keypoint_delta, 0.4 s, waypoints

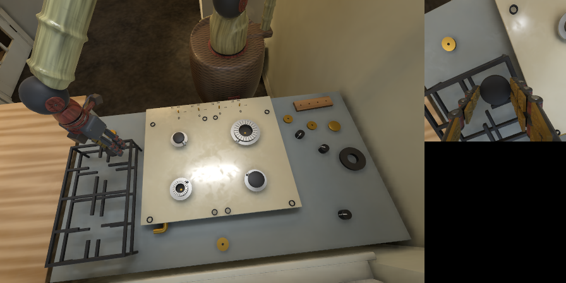R -370 593 264, -1 100 0, 97 1 -25, 55. Base. Camera 747, -3 91 42, 100 4 0

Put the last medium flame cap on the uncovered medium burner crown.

R629506430510501495492500499 B500500500
